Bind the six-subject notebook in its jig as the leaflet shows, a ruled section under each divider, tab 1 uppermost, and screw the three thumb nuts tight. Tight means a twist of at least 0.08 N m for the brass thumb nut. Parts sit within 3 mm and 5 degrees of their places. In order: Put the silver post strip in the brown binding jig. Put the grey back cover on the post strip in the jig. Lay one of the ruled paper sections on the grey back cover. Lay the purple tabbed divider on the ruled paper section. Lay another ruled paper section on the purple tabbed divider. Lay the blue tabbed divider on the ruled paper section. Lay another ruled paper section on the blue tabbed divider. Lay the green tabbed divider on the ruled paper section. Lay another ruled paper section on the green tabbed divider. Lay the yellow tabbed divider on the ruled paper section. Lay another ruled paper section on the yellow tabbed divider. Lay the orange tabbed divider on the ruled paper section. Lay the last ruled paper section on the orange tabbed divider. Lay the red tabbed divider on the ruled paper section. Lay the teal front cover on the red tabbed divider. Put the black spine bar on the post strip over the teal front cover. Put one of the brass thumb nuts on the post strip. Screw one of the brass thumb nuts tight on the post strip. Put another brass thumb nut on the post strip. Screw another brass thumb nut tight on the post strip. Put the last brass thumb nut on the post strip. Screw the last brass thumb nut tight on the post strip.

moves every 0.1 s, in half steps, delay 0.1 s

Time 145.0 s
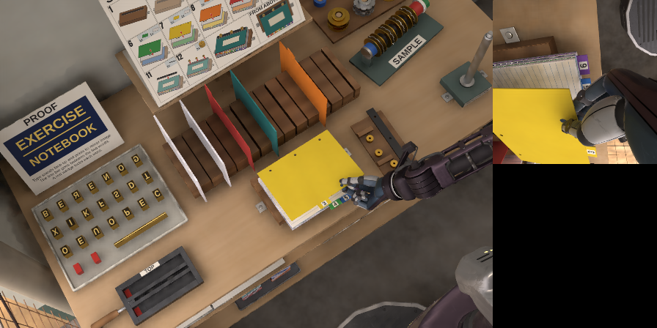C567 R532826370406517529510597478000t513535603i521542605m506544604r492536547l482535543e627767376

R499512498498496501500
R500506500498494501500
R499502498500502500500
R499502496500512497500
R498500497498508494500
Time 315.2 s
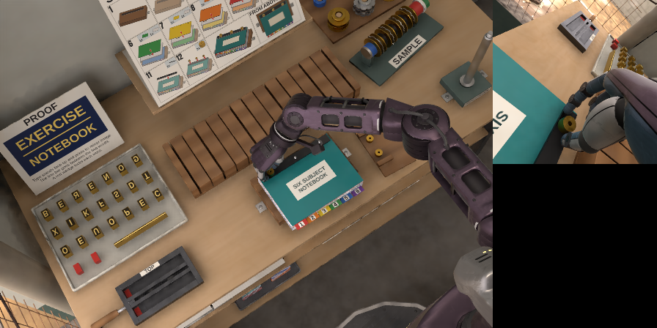C567 R489830380500600500417500444009t504524605i522553605m505537557r492534551l483533546e568771374

Rt507512499i495489497m500500501
Rt510513498i493487496r500500501l500500501
Rt512508499i495491497
hold
Rt511509498i496491496
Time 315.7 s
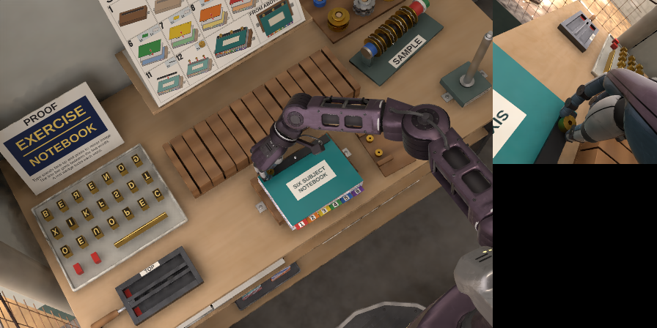C567 R489830380500600500417500444000t504530605i522547605m505537558r492534552l482533548e568771374

Rt511510497i495491496m500500501
Rt511511496i495491495
Ri495490495r500500501
Rt512512496
R499498498
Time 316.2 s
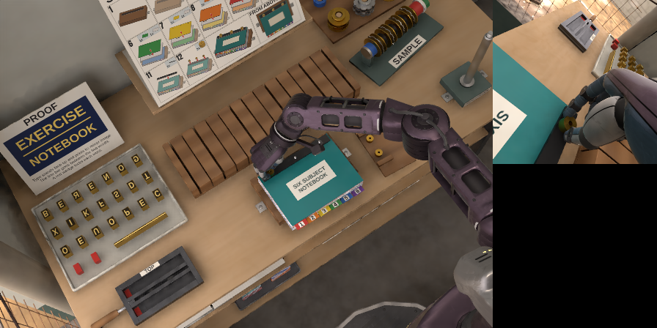C567 R489830380500600500417500444002t505528605i517549605m505537559r492534553l482533548e568771374

Ri499489496
Rt509498500i497503500
Rt509495500i497507500
hold
Rt500497500i503504500
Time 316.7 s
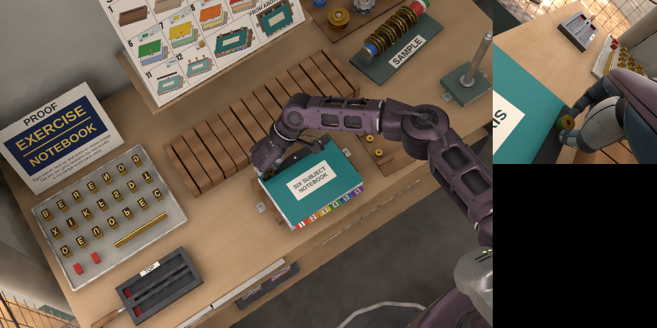C567 R489830380500600500417500444007t511525605i513552605m505537559r492534553l482533548e568771374

Rt492501500i508500500
Rt488504500i512497500
Rt489506500i510495500
Rt496508500i504493500
Rt504510499i497490498
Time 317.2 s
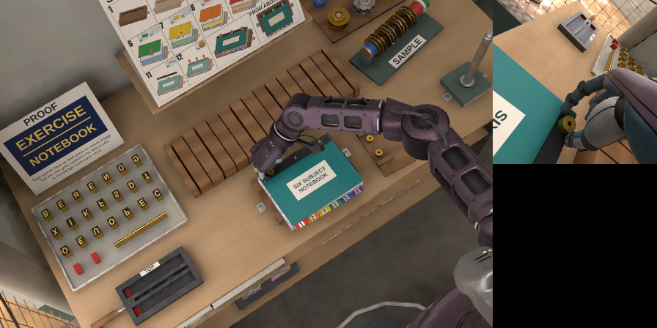C567 R489830380500600500417500444006t501526605i525552605m505537559r492534553l482533548e568771374

Rt510513498i493487496
Rt512509499i494490497
Ri496492497
Rt511508499
Rt511509498i497492496
Rt511510497i496491496
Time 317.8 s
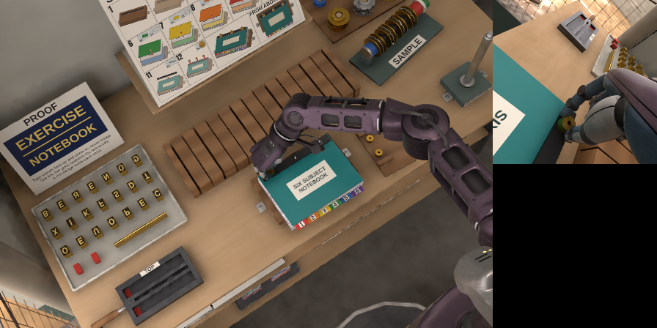C567 R489830380500600500417500444000t504529605i521547605m505537559r492534553l482533548e568771374

hold
Rt511511497i496491496
hold
Rt511512497i497491496
Rt508513496i498490496
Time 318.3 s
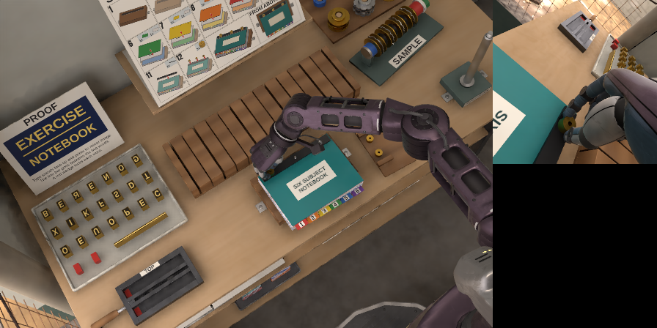C567 R489830380500600500417500444002t505528605i517548605m505537559r492534553l482533548e568771374

Rt507507498i499496498
Rt505498500i500504500
Rt505494500i501507500
Rt505495501i500506501
Rt504497500i499504500
Rt504499500i497502500
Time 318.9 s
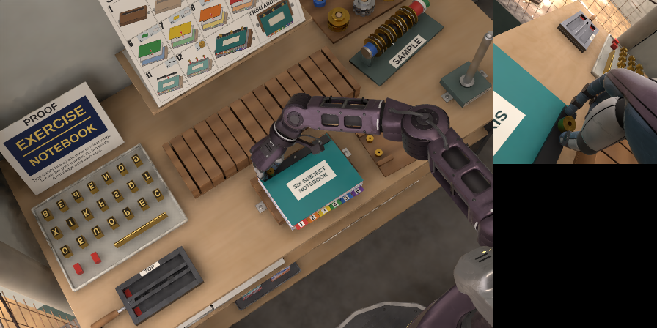C567 R489830380500600500417500444011t509523605i517555605m505537559r492534553l482533548e568771374

Ri497501500
Rt499500500i500500501
Rt500499500i499500500m500500502r500500501l500500501
Ri498500500m500499503r499500502
Rl500500501
R500500497501508502500t501500500l500500501
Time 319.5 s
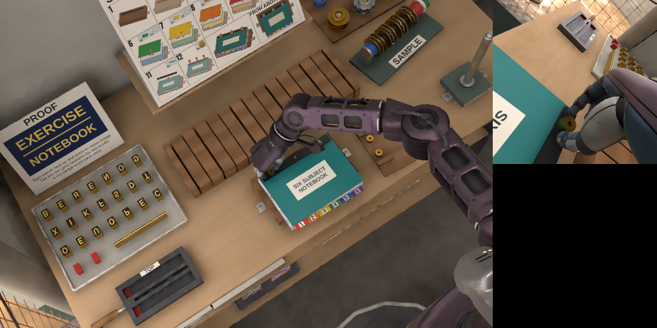C567 R489830380500600500417500444012t512522605i513556605m505537561r492534555l482533549e568771374

R499500498501516502500
R500498500500524500500
R500498500500526500500e516484510
R500500497500522500500
hold
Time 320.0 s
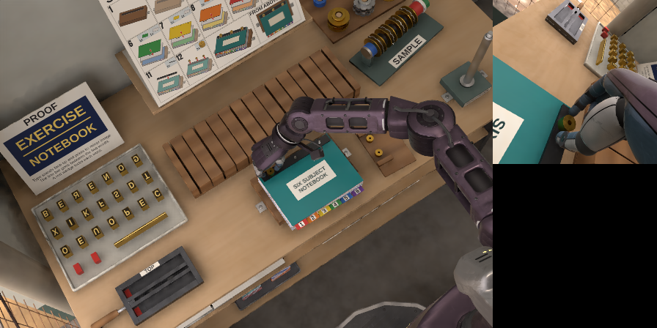C567 R489830380500600500410500457012t512521605i513557605m505536562r491534555l482533550e570770376

hold
hold
Rt500506500i500495500
hold
Rt500506500i500494500
Rt500501500i501494500
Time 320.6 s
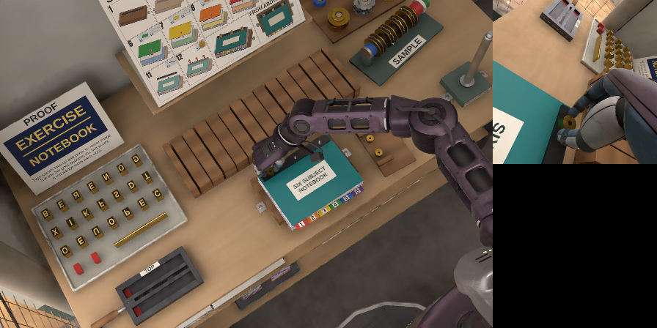C567 R489830380500600500408500460007t512525605i513553606m505536562r491534555l482533550e571768376

hold
Rt501507498i501495498
Rt501513496i501492496m500500498r500500498l500500499
Rt502516495i502489495m500500497l500500498
Rr500500497l501500498
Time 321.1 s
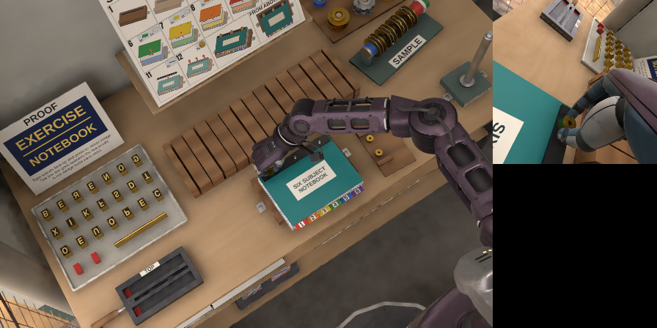C567 R489830380500600500408500460005t513526605i513551605m505536561r491534554l482533549e571768376

Rt501513496m500500497l501500498
Rm500500497r500500498l501500498
Rr500500498
Rm500500497r500500498l500500498
hold
Rm500500497r500500498l500500498
hold
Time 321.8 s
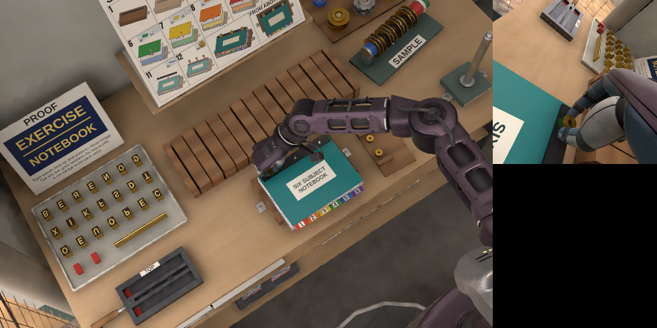C567 R489830380500600500408500460005t513526605i513551605m506536555r492534550l482533545e571768376

hold
Rt501510497i501491497m500500501r500500501l500500501
Rt500498500i500502500m500500503r500500502l500500502
Rt500495500i501505500r500500503
Rt496496500i504504500m500500503l500500502
Rt491500500i508500500r500500502
Rt488504500i510496500m500500502r500500502l501500502
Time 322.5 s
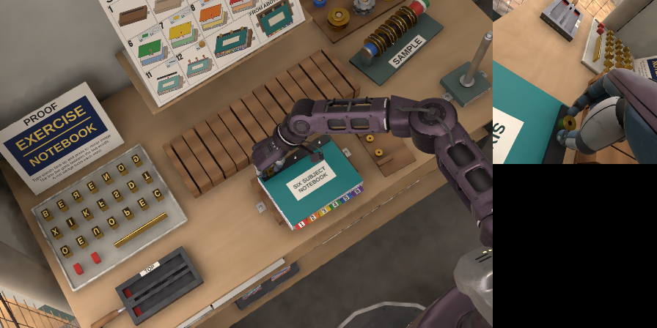C567 R489830380500600500408500460009t513523605i514554605m506536556r492534551l482533546e571768376

Rt491506500i509495500
Rt498508499i503493499r500500502
Rt506511499i497490498m500500501
Rt510513498i493487496
Rt511508499i494491497m500500501l500499501
